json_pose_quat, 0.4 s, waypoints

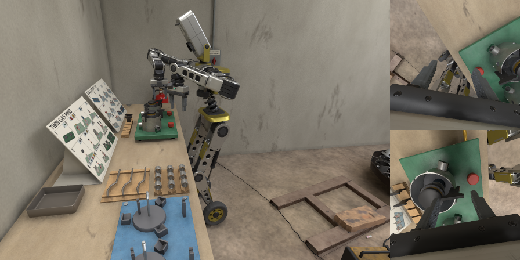R 329 -35 176, 0 0 -100, -99 16 0, 62. L 290 310 205, 0 0 -100, 60 -80 0, 71. Base. Camera 562 1429 571, -29 -87 -40, -95 31 1
{"right": {"position": [0.329, -0.035, 0.176], "rotation": [0.001, 0.649, -0.760, 0.000], "gripper": 0.062}, "left": {"position": [0.290, 0.310, 0.205], "rotation": [0.001, -0.949, -0.315, -0.002], "gripper": 0.071}, "base": [0.000, 0.000, 0.000]}

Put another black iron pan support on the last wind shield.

{"right": {"position": [0.329, -0.035, 0.181], "rotation": [0.001, 0.648, -0.761, 0.000]}, "left": {"position": [0.290, 0.309, 0.205]}, "base": [0.000, 0.000, -0.001]}
